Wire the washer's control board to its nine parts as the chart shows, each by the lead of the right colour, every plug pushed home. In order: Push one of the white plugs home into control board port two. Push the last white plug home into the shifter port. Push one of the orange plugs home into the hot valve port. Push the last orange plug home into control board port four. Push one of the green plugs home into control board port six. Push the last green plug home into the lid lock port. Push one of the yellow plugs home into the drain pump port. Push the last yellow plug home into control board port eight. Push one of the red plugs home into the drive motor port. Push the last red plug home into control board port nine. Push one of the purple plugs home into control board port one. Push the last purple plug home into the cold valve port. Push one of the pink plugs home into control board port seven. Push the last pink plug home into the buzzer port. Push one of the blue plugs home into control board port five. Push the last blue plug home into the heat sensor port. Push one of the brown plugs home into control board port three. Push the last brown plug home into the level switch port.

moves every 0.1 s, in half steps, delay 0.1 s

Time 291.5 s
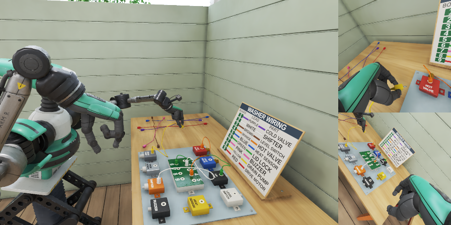C518 R465552354501600500584500555015t515526625i515568625m507544574r490540566l479539559e401573325 L518604510522597486442501419003t516466624i516441626m507455563r490458557l478458551e429579551

L495492374521544527500r500499500e555476423
L496498372524544523500t500492498e549476418
L494500370524546521500e544476413
L492500370527546520500e540478404
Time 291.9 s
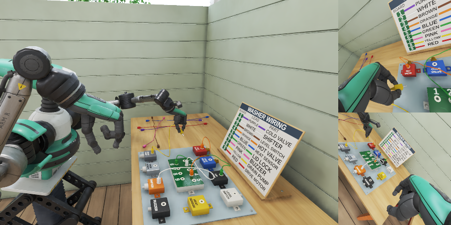C518 R465552354501600500584500555015t515526625i515568625m507544574r490540566l479539559e402573325 L516603485501600499419501441003t516466624i516441626m507455563r490457557l478458551e439574534

L490504369527544516500e533480399
L492504370528544512500t501492498e526482393
L490518378531544510500t502490497i502510497e520488394
L490536388531544508500t502488496i502511496r500500499
